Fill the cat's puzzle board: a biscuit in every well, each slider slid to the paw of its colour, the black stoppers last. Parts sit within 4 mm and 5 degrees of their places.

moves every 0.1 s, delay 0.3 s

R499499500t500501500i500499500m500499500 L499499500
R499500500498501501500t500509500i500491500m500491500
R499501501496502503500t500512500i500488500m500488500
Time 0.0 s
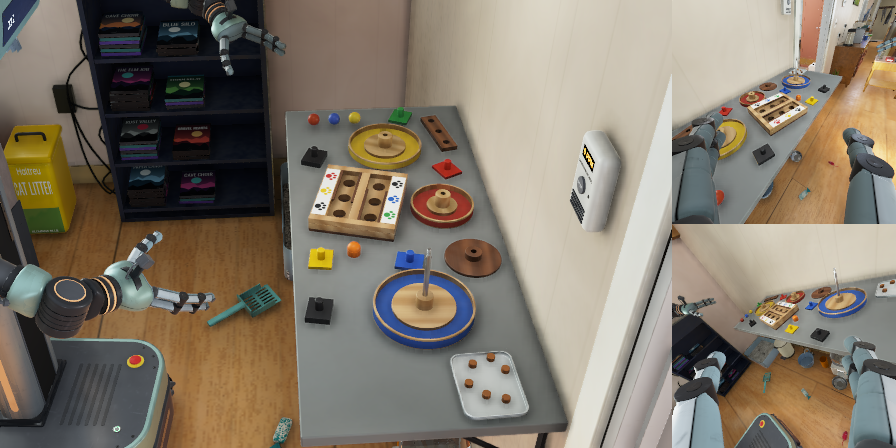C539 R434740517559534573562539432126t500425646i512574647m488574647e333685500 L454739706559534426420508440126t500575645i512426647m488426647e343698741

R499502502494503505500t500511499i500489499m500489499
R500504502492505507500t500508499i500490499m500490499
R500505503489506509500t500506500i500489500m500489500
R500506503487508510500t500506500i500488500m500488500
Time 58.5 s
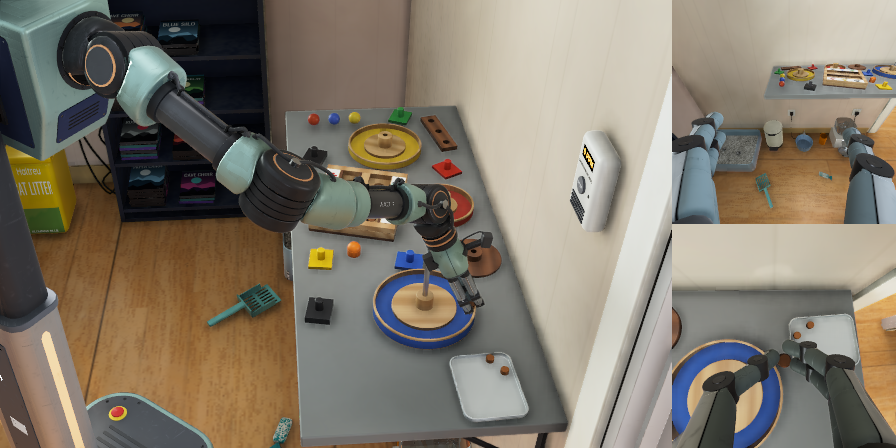C539 R565769537543590493506490401006t500486645i512506646m488513647e481685499 L364754715594534510507508401126t500575645i512426647m488426647e275713641

R486488556503495500500
R482493555502495500500
R478496554501496499500
R476499551501496499500
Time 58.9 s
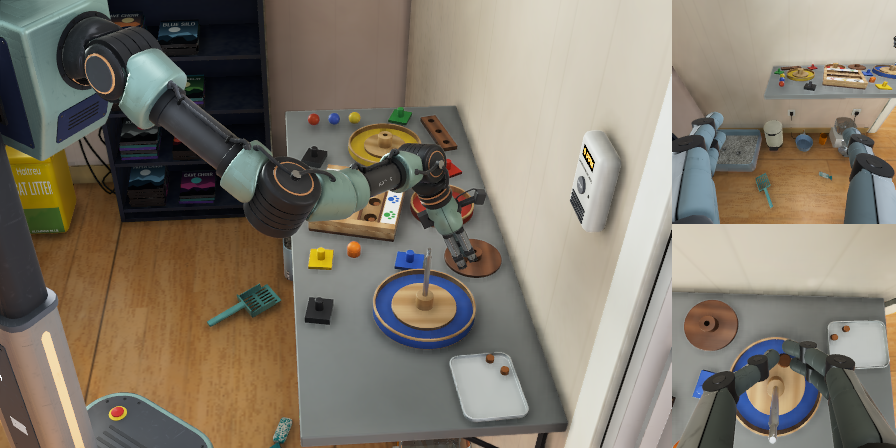C539 R563763557542591499512493401006t500486645i512506646m488513647e480693505 L364754715594534510507508401126t500575645i512426647m488426647e275713641

R473502551501497499500
R470505550500497499500
R468508548499497498500
R468509546
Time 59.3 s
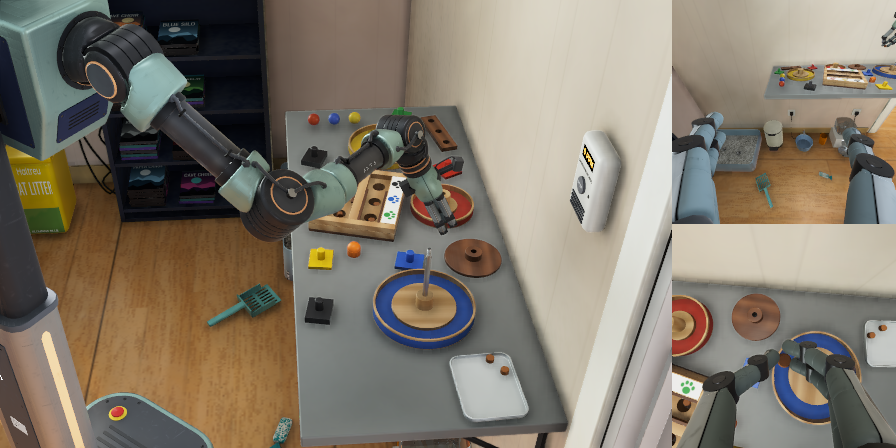C539 R555761579543590504519495402006t500486645i512506646m488513647e477707518 L364754715594534510507508401126t500575645i512426647m488426647e275713641

R467510546500498499500
R465512545499498499500
R465513544498498498500
R464514544499498499500
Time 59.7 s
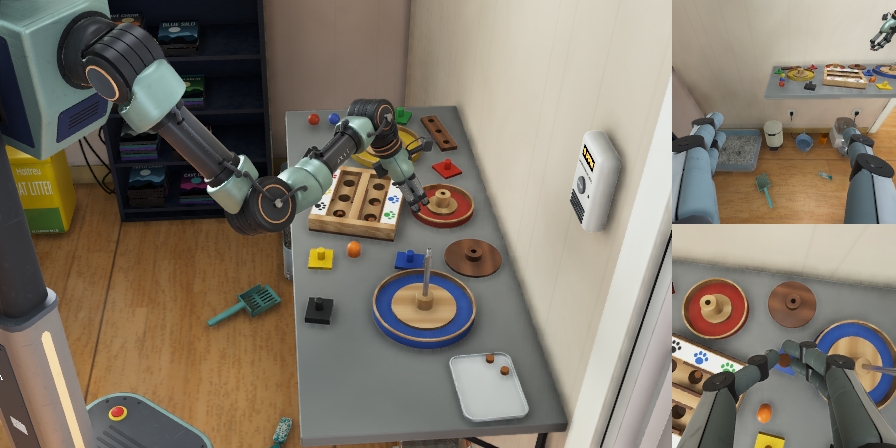C539 R543765600544589505522494403006t500486645i512506646m488513647e468719535 L364754715594534510507508401126t500575645i512426647m488426647e275713641

R464515543499498499500t500502500m500495498
R465517541498498499500
R466517540498498498500
R468518536
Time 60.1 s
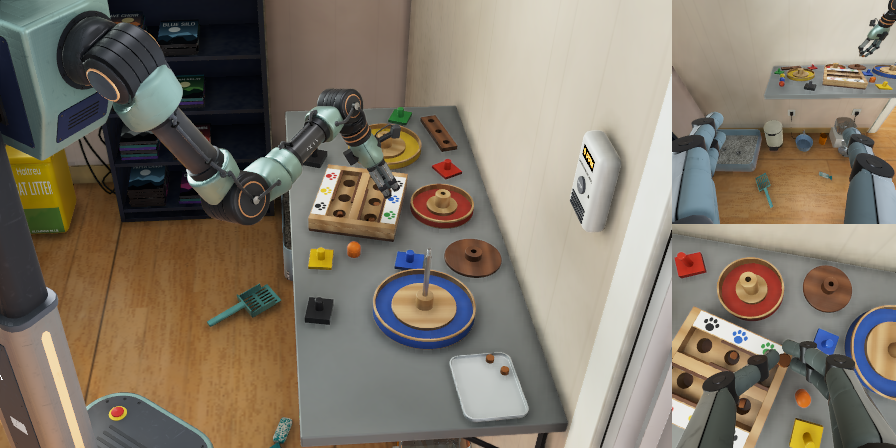C539 R527771621546589504525492404006t500486645i512506646m488513647e451728557 L364754715594534510507508401126t500575645i512426647m488426647e275713641

R473517531499499499500
R479517524
R484517518
R491515509500500499500
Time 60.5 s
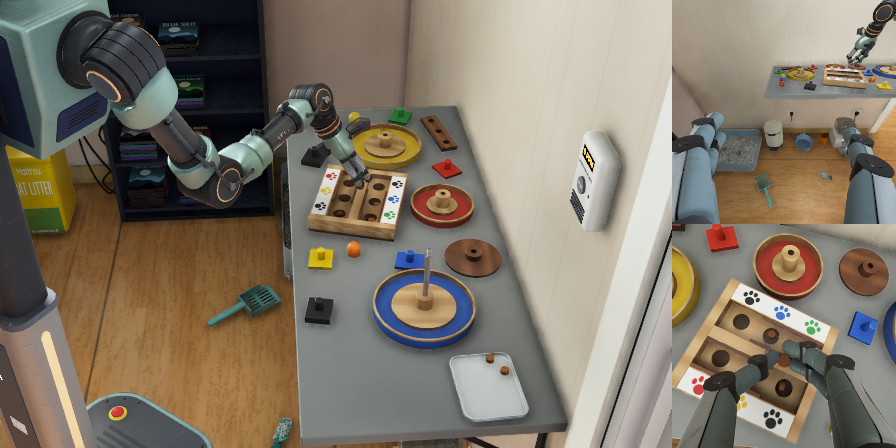C539 R515777636547588503527489404007t500486646i512506646m488513647e442728569 L364754715594534510507508401126t500575645i512426647m488426647e275713641

R495511504
R498506500
hold
hold
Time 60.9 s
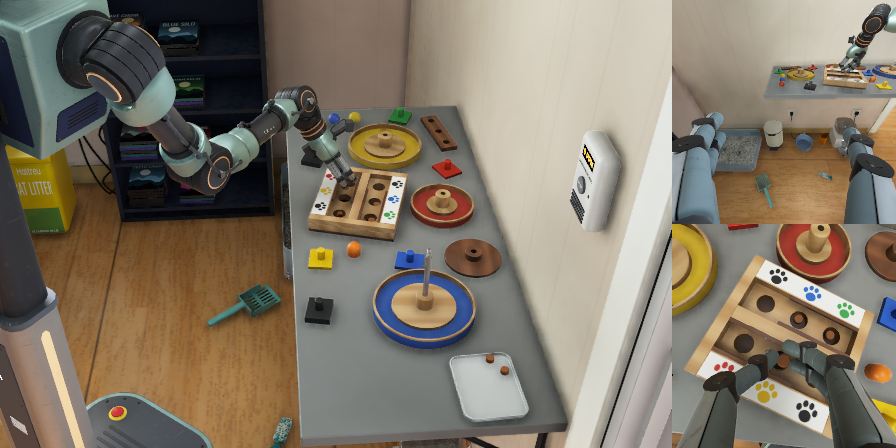C539 R508784645548588502528487405007t500486646i512506646m488513646e437726576 L364754715594534510507508401126t500575645i512426647m488426647e275713641

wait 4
R502500498
hold
hold
hold
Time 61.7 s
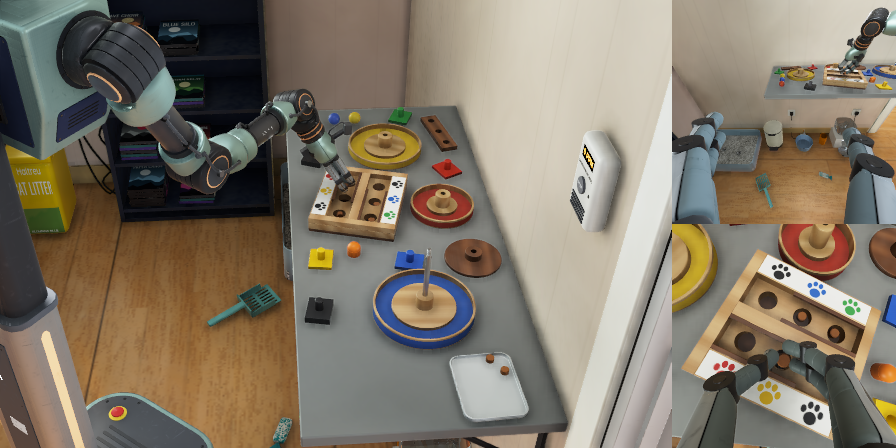C539 R508786645548588502528487405007t500486646i512506646m488513646e437726577 L364754715594534510507508401126t500575645i512426647m488426647e275713641

R500506498500499501500
R500512497
R500513497
R500509498
R500505499
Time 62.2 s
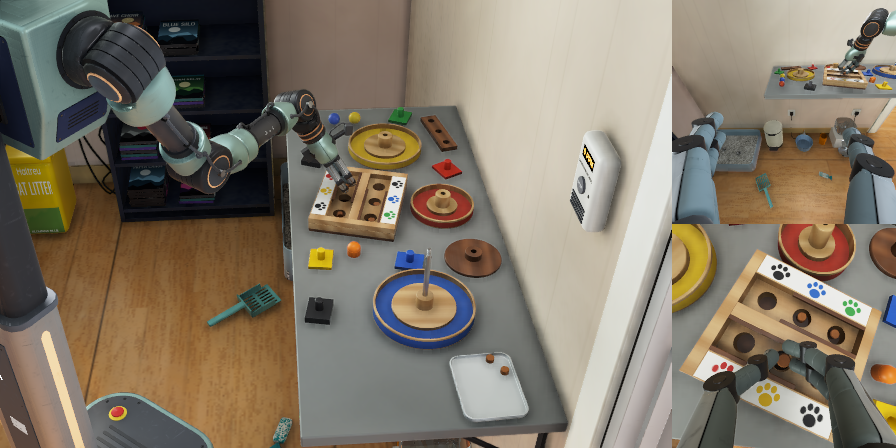C539 R508787645548588502528487405007t500486646i512506646m488513646e438726577 L364754715594534510507508401126t500575645i512426647m488426647e275713641

hold
hold
hold
Rt500502499m500498499
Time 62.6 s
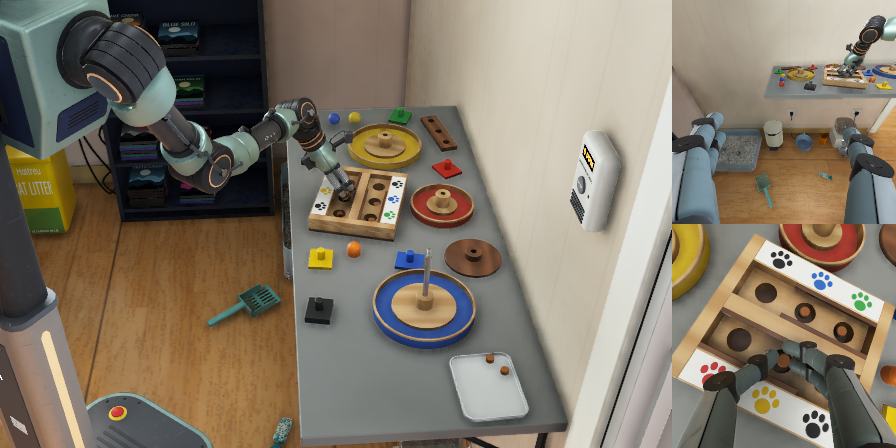C539 R508792645547588502528487405007t500486646i512506646m488513646e438726577 L364754715594534510507508401126t500575645i512426647m488426647e275713641

Rt500501500m500499500
Rt500498500i500502500m500502500
Rt500497500i500503500m500503500
Rt500496500i500505500m500504500
Rt500496500i500509501m500504500
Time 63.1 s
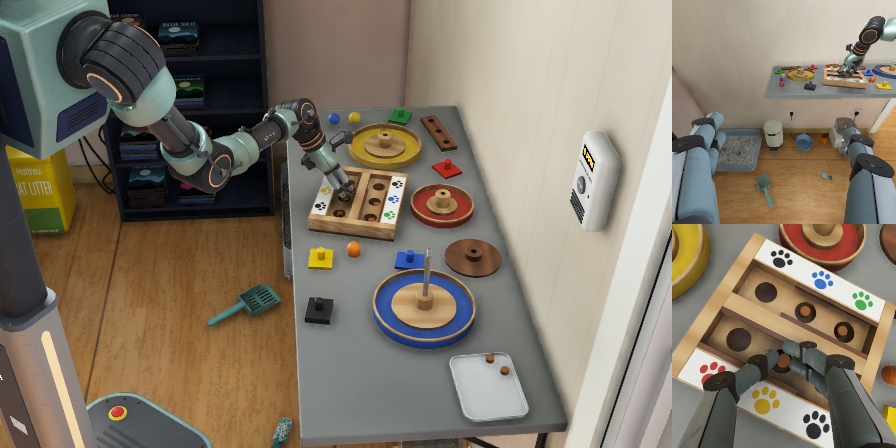C539 R508792645547588503528487405007t500486646i512506646m488513647e438726577 L364754715594534510507508401126t500575645i512426647m488426647e275713641

Ri500508501m500502500
Ri500506501
Rt500500499i500504500
Ri500502500
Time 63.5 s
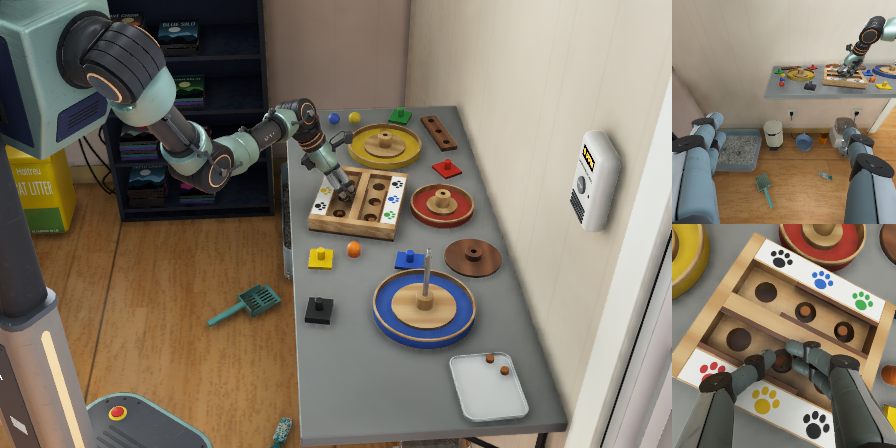C539 R508792645547588503528487405015t500482646i512511646m488517647e438726577 L364754715594534510507508401126t500575645i512426647m488426647e275713641

hold
hold
R500489498i500501500m500501500
R501478497
R504468493501500500500
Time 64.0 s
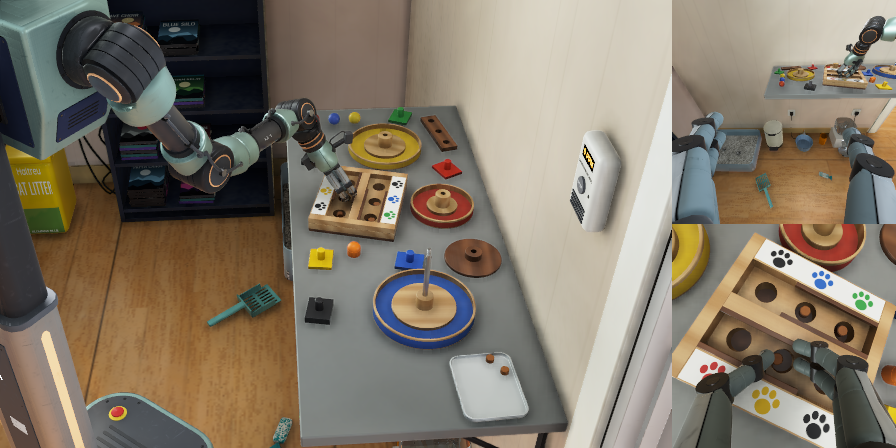C539 R508792645547588503528487405020t500481645i512518647m488518647e438726577 L364754715594534510507508401126t500575645i512426647m488426647e275713641

R508464486502500500500
R515463474505499500500
R521467462507499501500
R525472455507499501500
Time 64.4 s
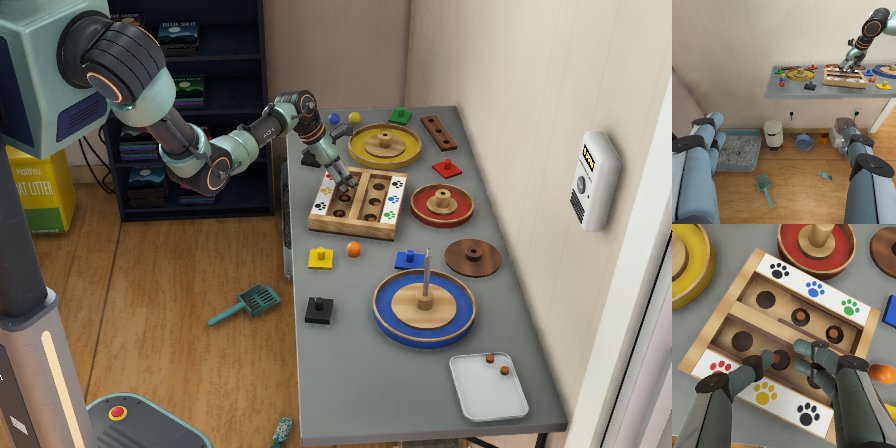C539 R509784644547588503528488405021t500481645i512518647m488518647e437727575 L364754715594534510507508401126t500575645i512426647m488426647e275713641

R527476453507498500500
R526479454507498500500
R525479456506499501500
R523479459505499501500
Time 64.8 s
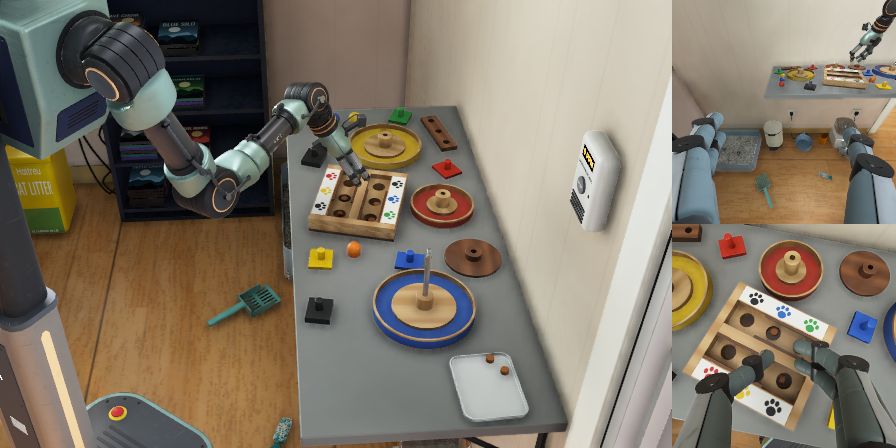C539 R516771630547588511530496405021t500481645i512518647m488519647e443730559 L364754715594534509507508401126t500575645i512426647m488426647e275713641

R520482463504499500500
R516486470504500500500
R512488476503500500500
R509490483502500500500
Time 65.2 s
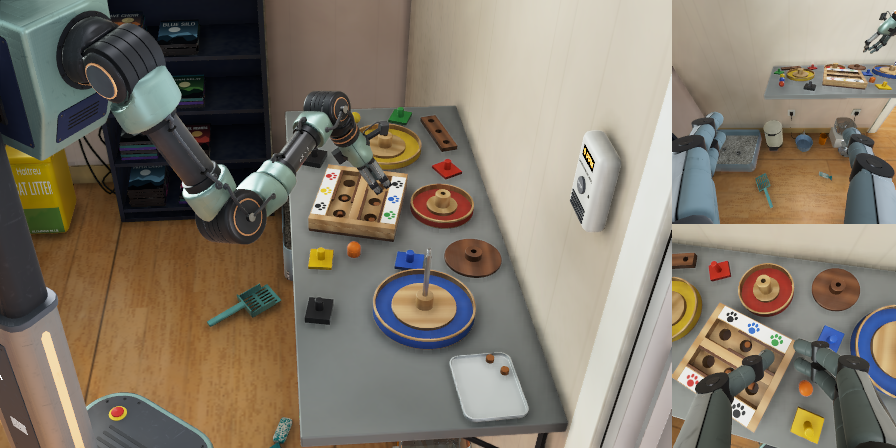C539 R526762613546586519532504405021t500481645i512518647m488519647e457726535 L364754715594534510507508401126t500575645i512426647m488426647e275713641

R506493488
R503497493501500501500
hold
hold
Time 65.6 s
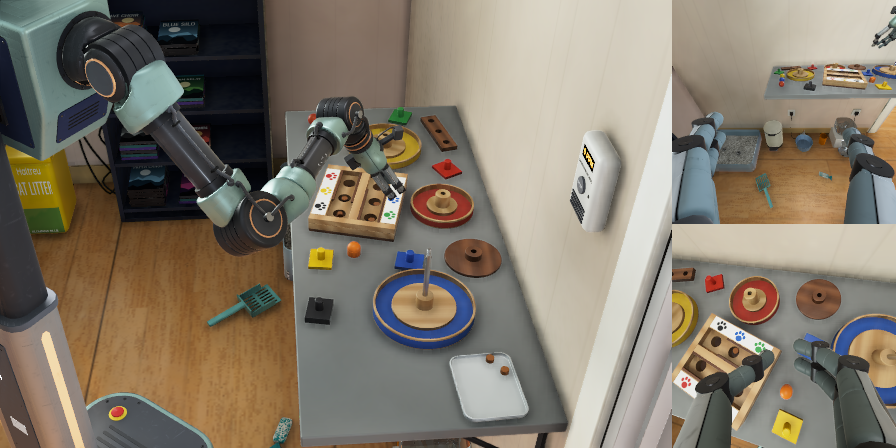C539 R532757603547585523532508406021t500481645i512518647m488519647e466717520 L364754715594534510507508401126t500575645i512426647m488426647e275713641

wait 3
R498499500
hold
R499498500
hold
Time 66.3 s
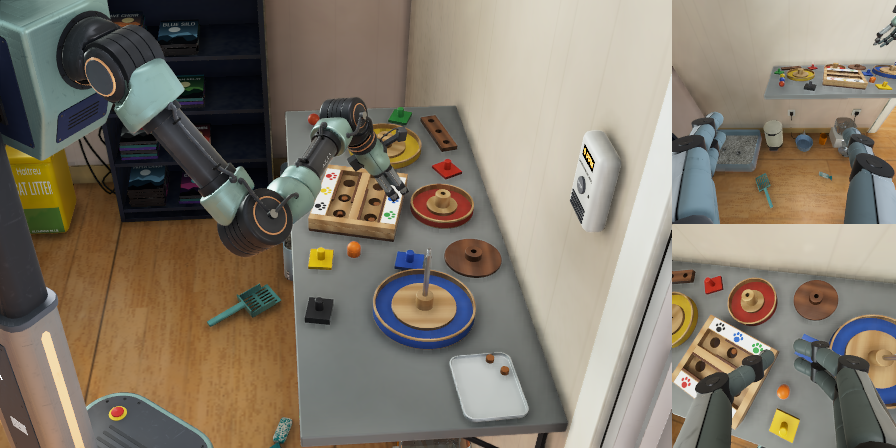C539 R532757601546586524532509406021t500481645i512518647m488519647e468714517 L364754715594534510507508401126t500575645i512426647m488426647e275713641

hold
R500500499
R500504499e499506501 L500504499e501506500
R499512499e499514501 L500512499e501514500
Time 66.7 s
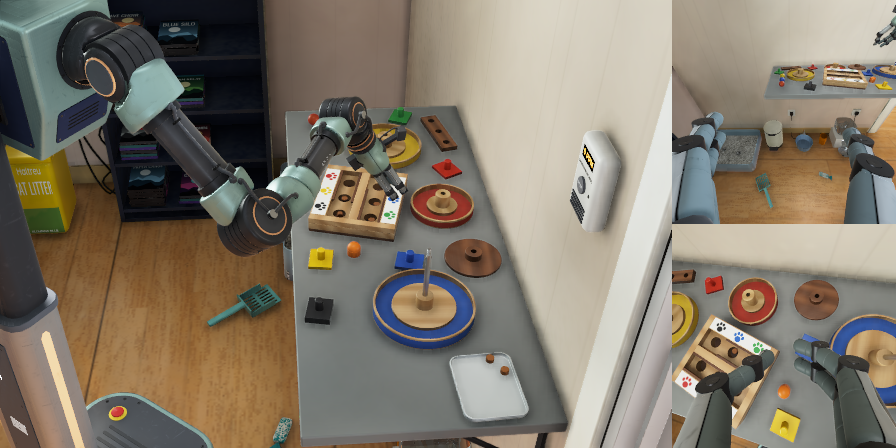C539 R532757602546586524532509406021t500481645i512518647m488519647e468715518 L364754715594534510507508401126t500575645i512426647m488426647e275713641

R499521499e499522501 L499521499e502522500
R499525499e498525501 L499525499e502525500
R500525499e498525501 L500525499e503525500
R500523499e499524501 L500523499e502524500
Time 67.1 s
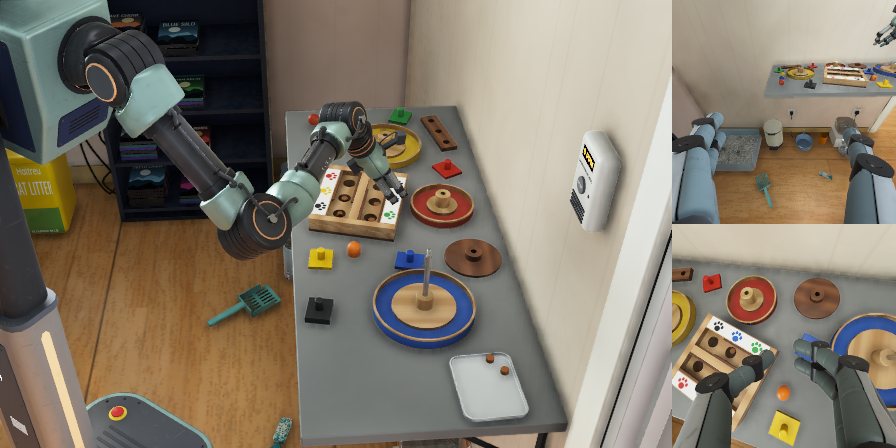C539 R532760601546586524532509406021t500481645i512518647m488519647e468717518 L364758715594534510507508401126t500575645i512426647m488426647e275716641

R499517499e502521500 L499516499e498520501
Re502512500 L499506499e497510501
hold
R500498499
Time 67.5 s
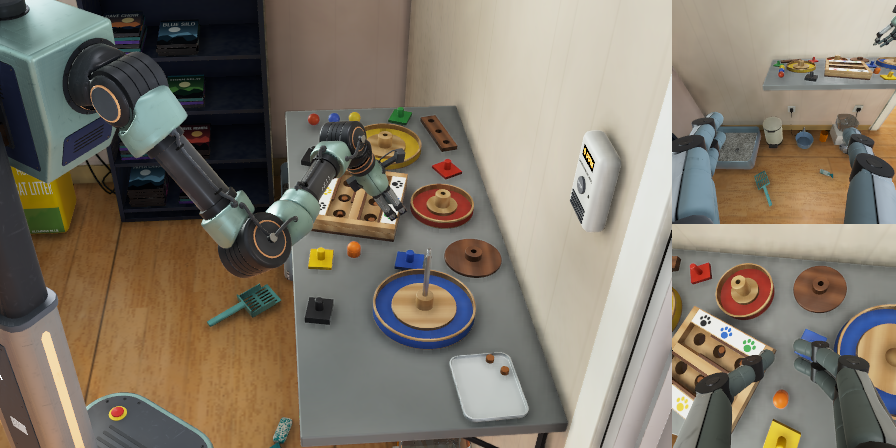C539 R532771602546586524532509406021t500481645i512518647m488519647e467729518 L364769715594534510507508401126t500575645i512426647m488426647e275728641

hold
hold
R508498494499500500500
R516497488498500500500
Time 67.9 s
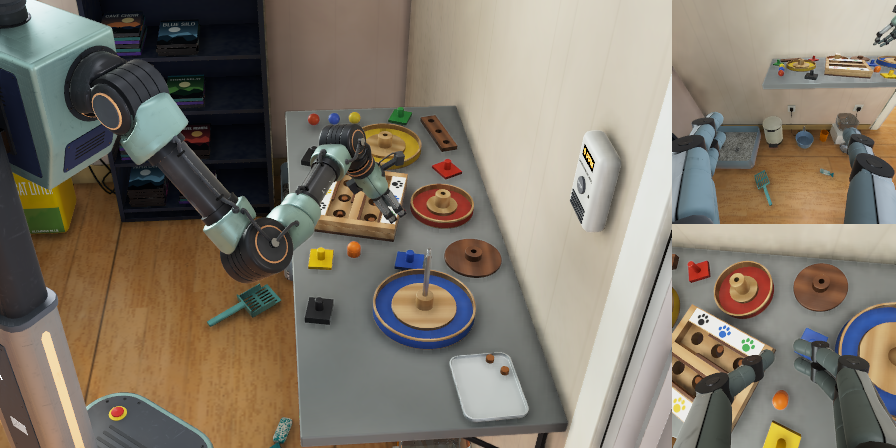C539 R532771601546586524532509406021t500481645i512518647m488519647e468730518 L364769715594534510507508401126t500575645i512426647m488426647e275728641

R525496481496500499500
R532496475496500499500
R538496470495500500500
R542496465494500500500
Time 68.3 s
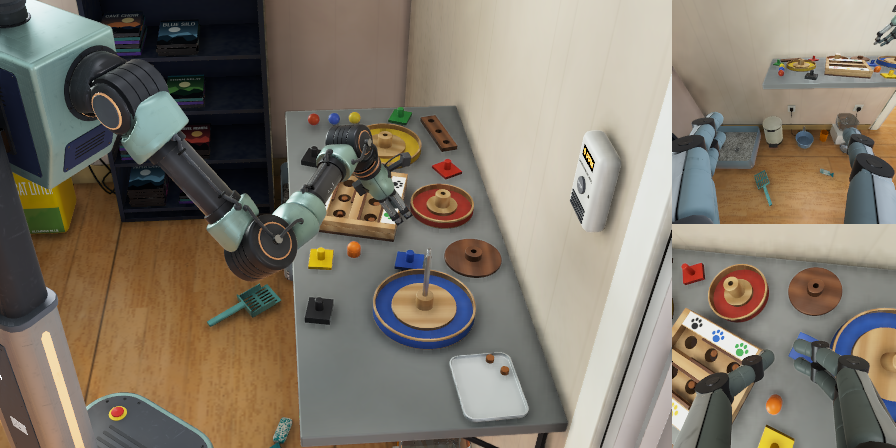C539 R536771599546586522532507406021t500481645i512518647m488519647e470728517 L364769715594534510507508401126t500575645i512426647m488426647e275728641

R541496463494500500500
R540497461495500500500
R537498458495501500500
R534500455495501499500
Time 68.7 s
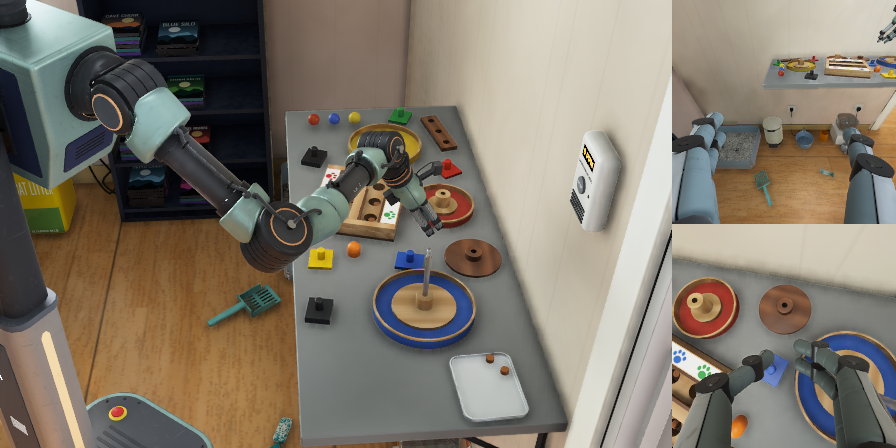C539 R552770586546587516532500405021t500481645i512518647m488519647e477719513 L364769715594534510507508401126t500575645i512426647m488426647e275728641

R529503454495501499500
R526505451496502499500
R521508450496502499500
R518510447496502499500
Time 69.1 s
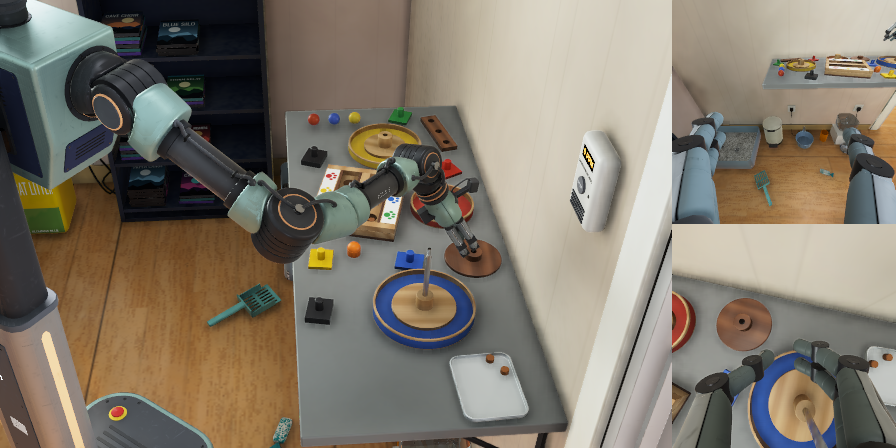C539 R567770568546588509532493405021t500481645i512518647m488519647e481710510 L364769715594534510507508401126t500575645i512426647m488426647e275728641

R513512447497502499500
R512513447497503499500
R510515447
R508516450498502500500
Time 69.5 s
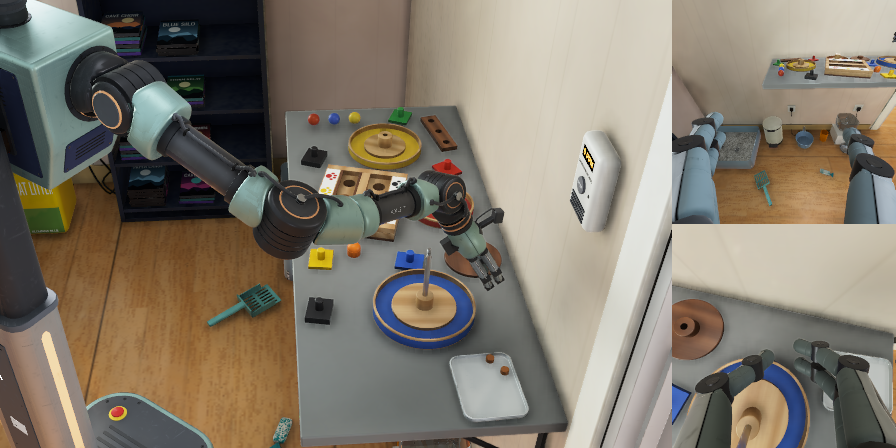C539 R576774547547588503529488405021t500481645i512518647m488519647e483703505 L364769715594534510507508401126t500575645i512426647m488426647e275728641

R506517455498502499500
R505518462498502499500
R503519470498502499500
R502517480
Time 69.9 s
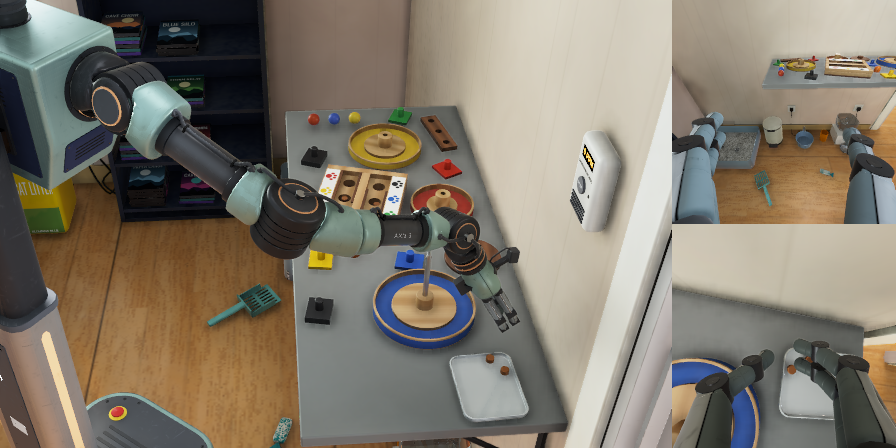C539 R580780526547588499526485405021t500481645i512518647m488519647e482700502 L364769715594534510507508401126t500575645i512426647m488426647e275728641

R500515488
R500511494
R499506498
hold
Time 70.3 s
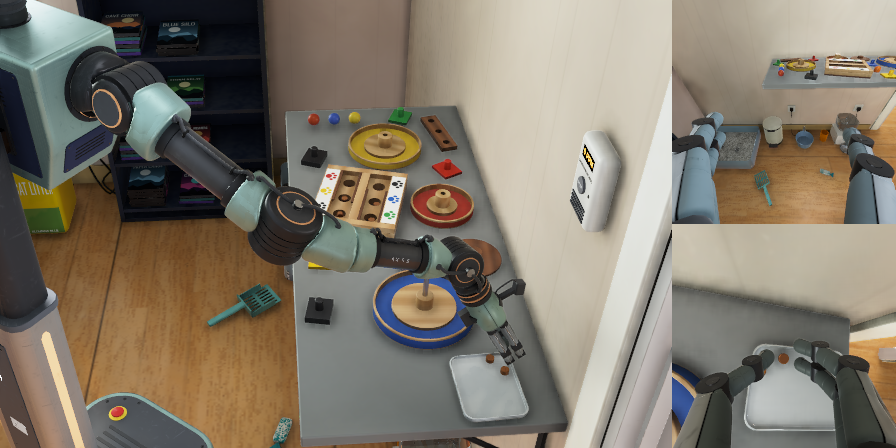C539 R581788515548588496524483404021t500481645i512518647m488519647e481705504 L364769715594534510507508401126t500575645i512426647m488426647e275728641

hold
hold
hold
hold
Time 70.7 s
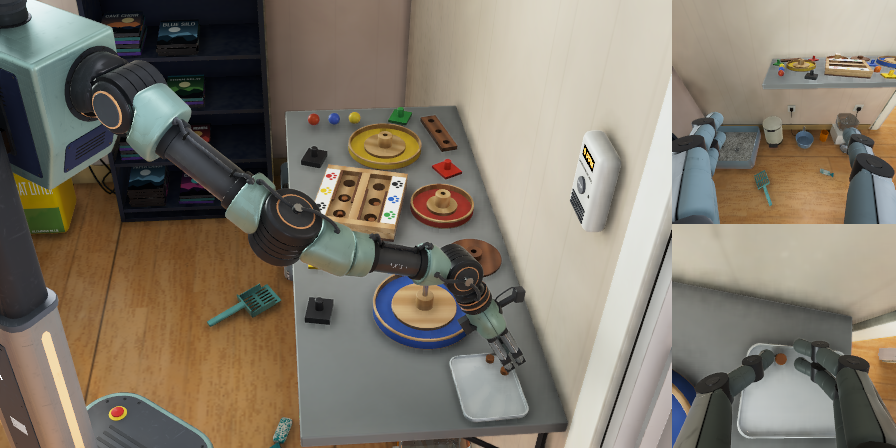C539 R581791514548588496524483404021t500481645i512518647m488519647e481708506 L364769715594534510507508401126t500575645i512426647m488426647e275728641

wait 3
R500507500
R500515500
R499518500500501501500
R499513500
R499507500500500500500
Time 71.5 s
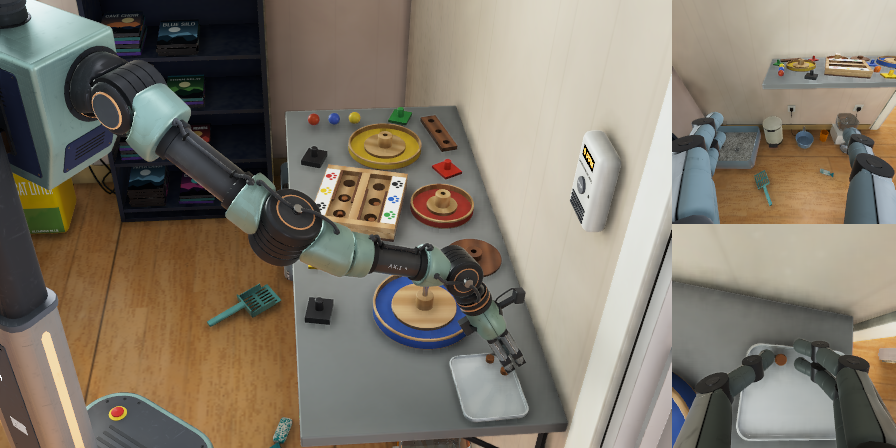C539 R581793515548588496524483404021t500481645i512518647m488519647e481709507 L364769715594534510507508401126t500575645i512426647m488426647e275728641

hold
hold
hold
Rt500499501
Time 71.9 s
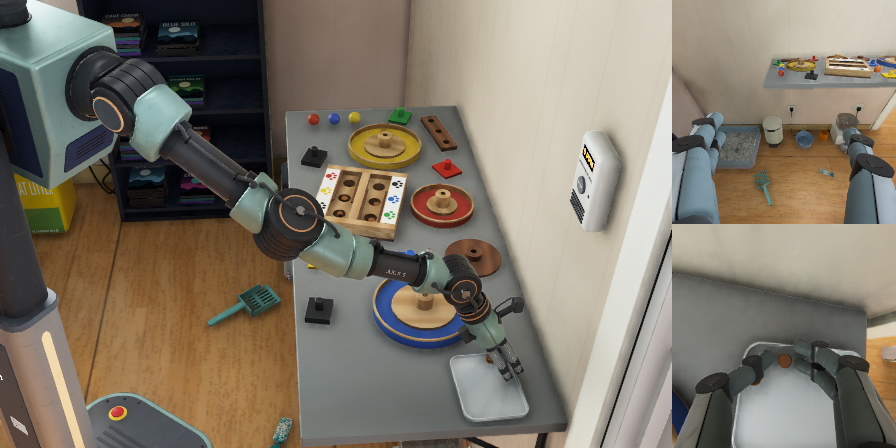C539 R582798515548588496524483404020t500481645i512518647m488519647e482713514 L364769715594534510507508401126t500575645i512426647m488426647e275728641

Rt500504501i500495500m500495500
hold
Rt500505500i500495500m500495500
Rt500506500i500495500m500495500
Rt500506500i500495500m500494500
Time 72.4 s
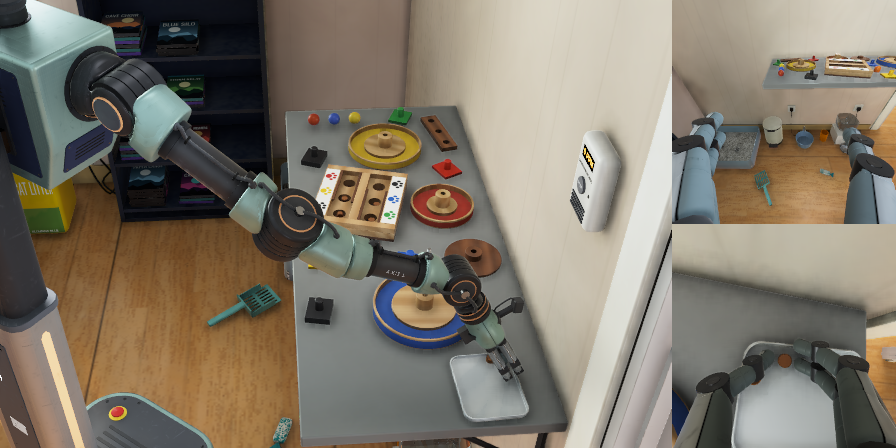C539 R582798515548588496524483404019t500482645i512518647m488518647e481713514 L364769715594534510507508401126t500575645i512426647m488426647e275728641

Rt500500499i500495500m500499500
Rt500499499i500494500
Ri500494500
Rt500505499i500499499m500495499
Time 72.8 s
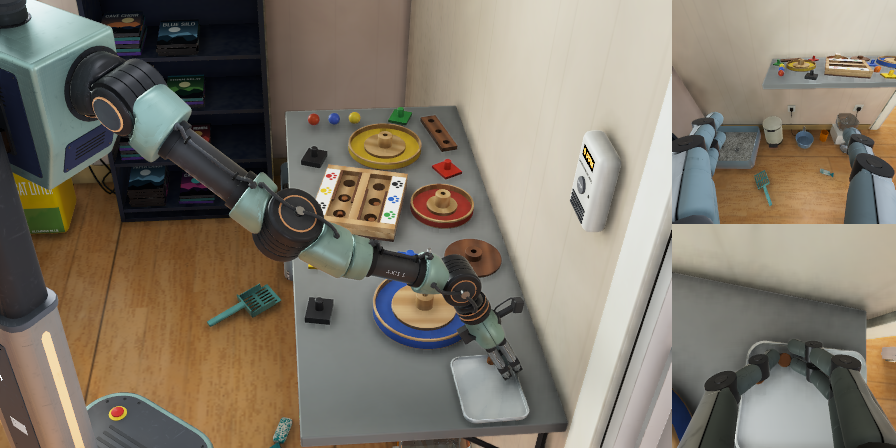C539 R582798515548588496523483404009t500487646i512511647m488514648e481713514 L364769715594534510507508401126t500575645i512426647m488426647e275728641

Rt500506499i500500499
hold
Rm500494498
hold
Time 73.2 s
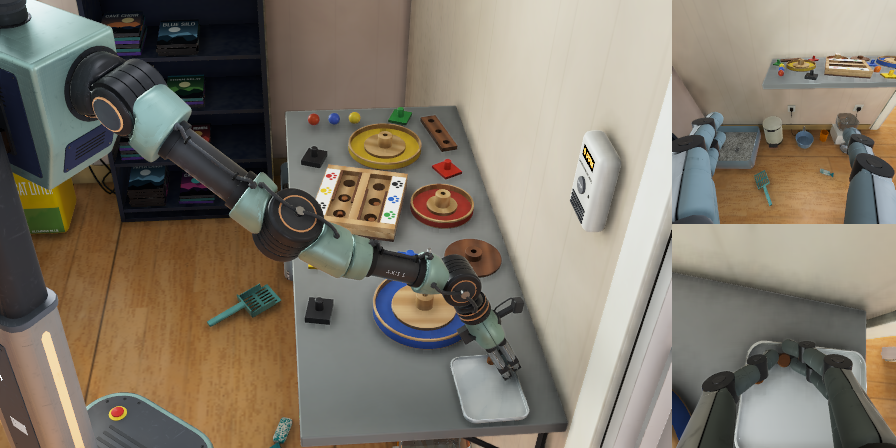C539 R582798515548588496523483404007t500486646i512506647m488514647e481713514 L364769715594534510507508401126t500575645i512426647m488426647e275728641

hold
R499489500
R499478502
R497468511
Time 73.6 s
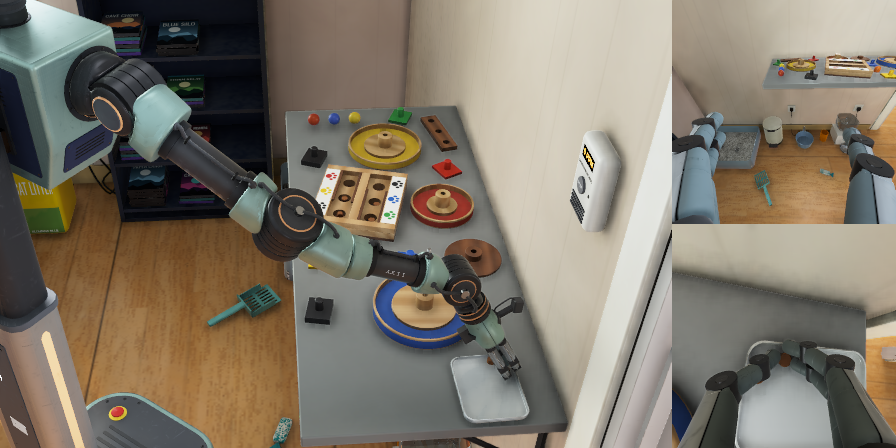C539 R582798515548588496523483404006t500487646i512506646m488514648e481713514 L364769715594534510507508401126t500575645i512426647m488426647e275728641

R494465523501499501500
R491466538502499501500
R489470547503499501500
R487476552503499501500
